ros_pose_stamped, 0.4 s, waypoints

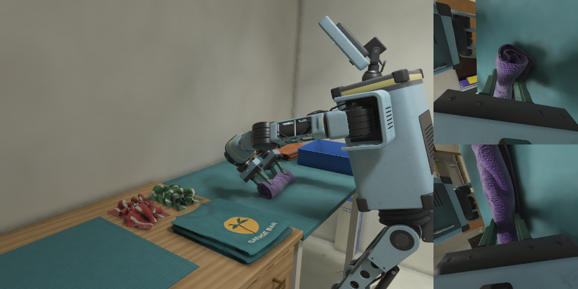R 456 -62 845, -75 20 -63, 64 0 -77, 35. L 442 103 844, -76 -20 -62, 63 1 -77, 33. Base. Camera -267 1374 1381, 60 -76 -24, -78 -62 2
right_pose: {position: {x: 0.4555, y: -0.0622, z: 0.8445}, orientation: {x: -0.668, y: -0.607, z: 0.235, w: 0.360}}
right_gripper: {position: 0.0348}
left_pose: {position: {x: 0.4422, y: 0.1027, z: 0.8443}, orientation: {x: -0.603, y: -0.669, z: 0.365, w: 0.237}}
left_gripper: {position: 0.0331}
base: {forward: 0.0000, left: 0.0000, turn_left: 0.000}

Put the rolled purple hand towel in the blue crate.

right_pose: {position: {x: 0.4757, y: -0.0619, z: 0.8686}, orientation: {x: -0.681, y: -0.628, z: 0.195, w: 0.322}}
right_gripper: {position: 0.0429}
left_pose: {position: {x: 0.4642, y: 0.1033, z: 0.8696}, orientation: {x: -0.623, y: -0.681, z: 0.329, w: 0.199}}
left_gripper: {position: 0.0361}
base: {forward: -0.0005, left: 0.0000, turn_left: 0.000}
